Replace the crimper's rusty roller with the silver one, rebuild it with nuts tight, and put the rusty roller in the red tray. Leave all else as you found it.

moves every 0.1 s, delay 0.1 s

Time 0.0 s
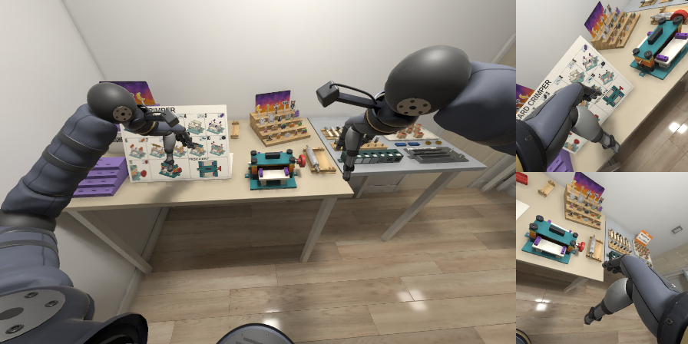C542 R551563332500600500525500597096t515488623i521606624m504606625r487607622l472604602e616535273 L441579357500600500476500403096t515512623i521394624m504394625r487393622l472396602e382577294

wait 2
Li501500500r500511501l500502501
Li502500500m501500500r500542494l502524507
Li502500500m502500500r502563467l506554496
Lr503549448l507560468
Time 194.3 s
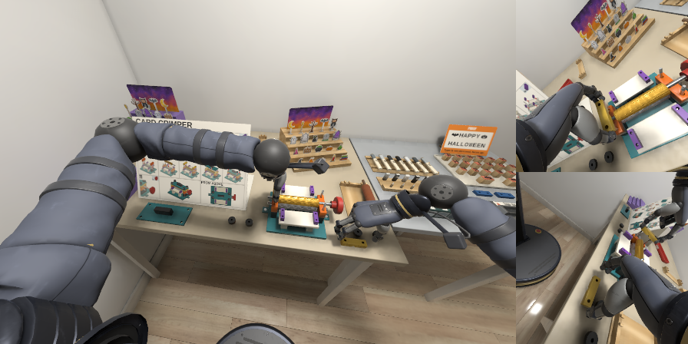C542 R572618312500600500401500514084t515497624i524596625m506596625r490540566l478539559e630584242 L515600342502600499486500401066t515494625i523413626m506413625r490457556l478458551e429549328

L500503500
L499503500e499499500
Le499498500
hold
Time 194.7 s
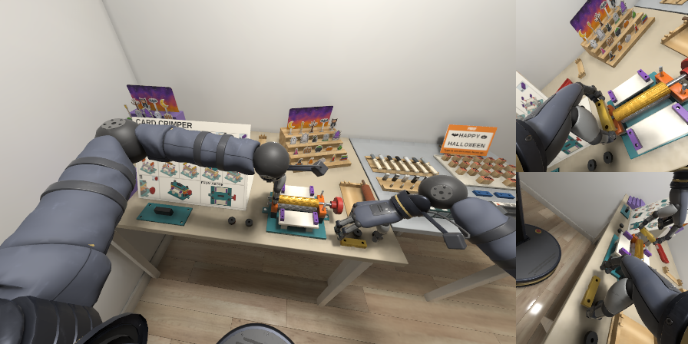C542 R572619312500600500401500514084t515497624i524596625m506596625r490540566l478539559e630584242 L514602342502600499486500401066t515494625i523413626m506413625r490457556l478458551e429549328

hold
hold
L500505500
L499509500
L499509500
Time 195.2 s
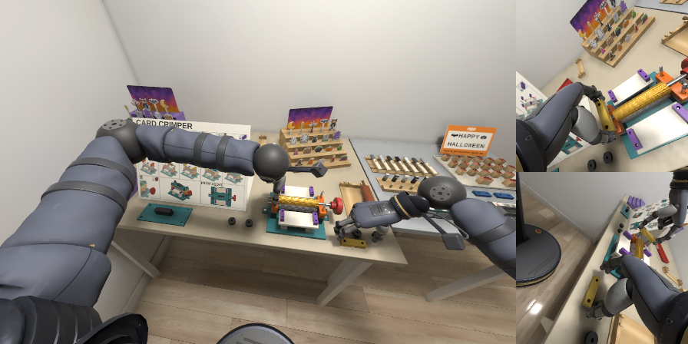C542 R572619312500600500401500514084t515497624i524596625m506596625r490540566l478539559e630584242 L514603342502600499486500401066t515494625i523413626m506413625r490457556l478458551e429551328

L500507500
L500506500
L500505500
L500503500
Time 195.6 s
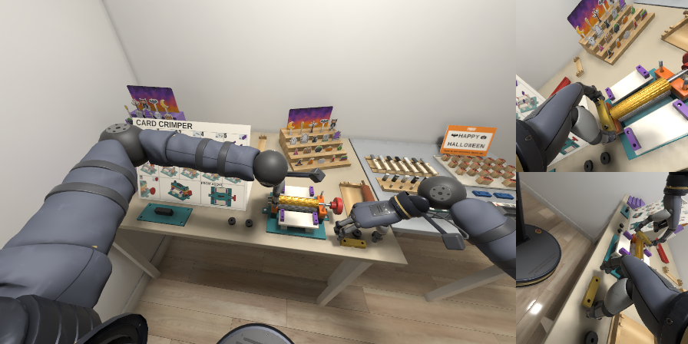C542 R572619312500600500401500514084t515497624i524596625m506596625r490540566l478539559e630584242 L514607342502600499486500401066t515494625i523413626m506413625r490457556l478458551e429552328

hold
hold
hold
R501505500 L500502499
R501511500 L500504499
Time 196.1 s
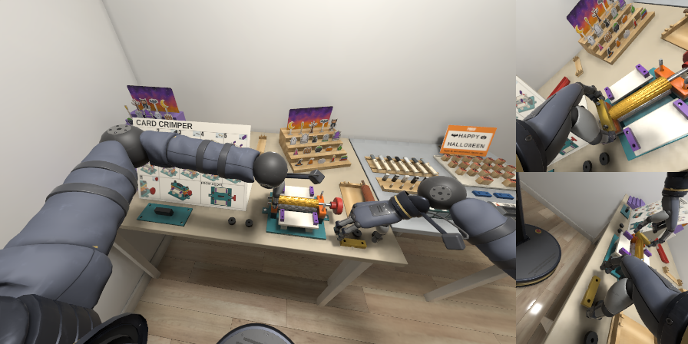C542 R572619312500600500401500514084t515497624i524596625m506596625r490540566l478539559e630584242 L514607342502600499486500401066t515494625i523413626m506413625r490457556l478458551e429553328

R501514500 L500505500
R500513500 L500504500t500482499i500509500m500509499
R500512500 L500502500t500494500i500503500m500503500
R500511500t500504500i500495500m500496500 Lt500501500i500499500m500499500
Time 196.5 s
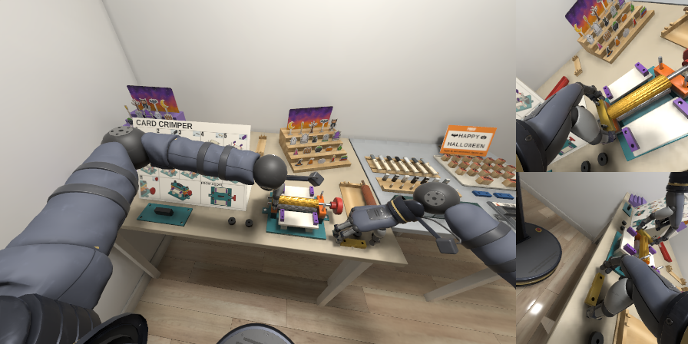C542 R573625312500600500401500514084t515497624i524596625m506596625r490540566l478539559e629586241 L514609342502600499486500401067t515494624i524413626m506412625r490457556l478458551e430554328

R500507500t500505500i500494500m500495500 Lt500502500i500498500m500498500
Rt500505500i500494500m500495500 Lt500503500i500497500m500497500
Rt500505500i500494500m500495500 Lt500504500i500496500m500496500
Rt500505500i500494500m500495500 Lt500506500i500494500m500493500r500500503l500501502
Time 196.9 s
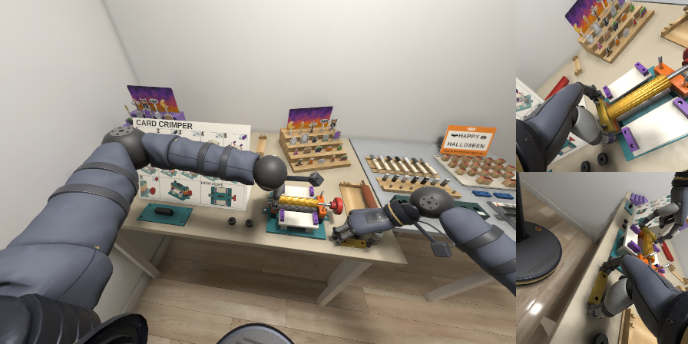C542 R573628312500600500401500514073t515502624i524589625m506592625r490540566l478539559e629587241 L514609342502600499486500401073t515498624i524409626m507409625r490457556l478458551e430554329

R500500499t500501500i500499500m500495500 L500500500m500495500r500501504l500502505
Rm500495500 Lr500502507l500501504
R500500500i500498500m501500500 Lr500501504
Rt500511500i499494500m500497499r500500499l501500499 Lr500500503l501500502
